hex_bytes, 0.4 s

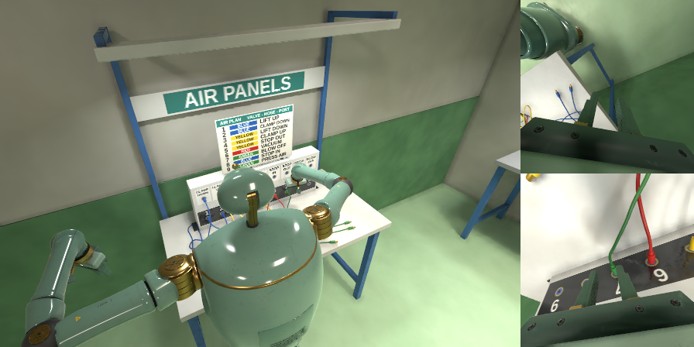R 154 955 1247, -12 92 38, -96 -1 -27, 31. L -611 803 596, 7 98 20, -97 1 26, 31. Base. Camera 1079, -2 55 83, 100 4 0

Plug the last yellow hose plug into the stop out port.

A996E268EA547CACF4B6B800800800800800800B73800800800
